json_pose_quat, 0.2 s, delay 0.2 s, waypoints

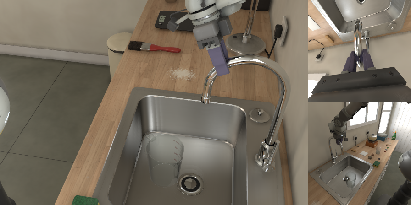R 669 200 491, 43 -19 -88, 14 98 -14, 23. Camera 632 -496 980, -14 73 -67, 98 19 0
{"arm": {"position": [0.669, 0.200, 0.491], "rotation": [0.227, 0.051, 0.969, -0.084], "gripper": 0.023}}

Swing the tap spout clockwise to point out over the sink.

{"arm": {"position": [0.668, 0.200, 0.492], "rotation": [0.227, 0.049, 0.969, -0.084], "gripper": 0.045}}
